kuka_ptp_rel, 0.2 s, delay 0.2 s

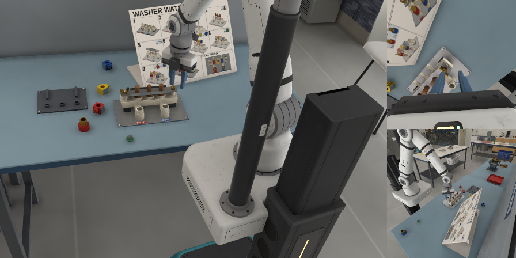R joints -16 21 125 0 34 65, 461 110 106, 0 0 -100, -76 -65 0, 32. Torso joints 526. Base. Camera -607 564 893, 68 -34 -65, -38 -92 9

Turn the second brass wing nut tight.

PTP_REL {A1 -0.08, A2 0.46, A3 -0.53, A4 -0.03, A5 0.20, A6 0.10}
